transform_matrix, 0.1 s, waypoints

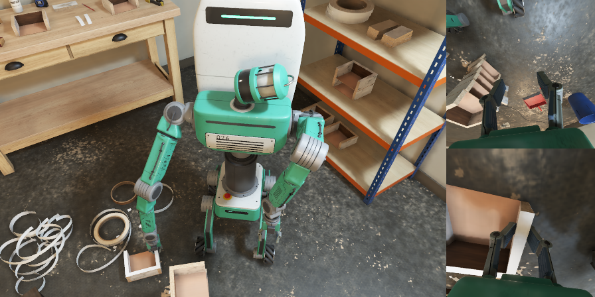R 286 -443 55, 0 0 -100, -40 92 0, 19. L 372 162 494, 17 0 -99, 0 100 0, 59. Base. Camera 1123 79 1832, -69 -10 -72, -14 99 -1
right matrix: -0.916 -0.400 -0.003 0.286 -0.400 0.916 -0.001 -0.443 0.003 0.000 -1.000 0.055; gripper: 0.019
left matrix: -0.985 -0.003 0.171 0.372 -0.003 1.000 0.001 0.162 -0.171 0.000 -0.985 0.494; gripper: 0.059
base: 0.000 0.000 0.000

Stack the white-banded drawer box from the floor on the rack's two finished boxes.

right matrix: -0.974 -0.227 -0.004 0.295 -0.227 0.974 0.001 -0.414 0.004 0.002 -1.000 0.055; gripper: 0.000
left matrix: -0.987 -0.004 0.158 0.372 -0.004 1.000 0.001 0.162 -0.158 0.001 -0.987 0.493
base: 0.000 0.000 0.001
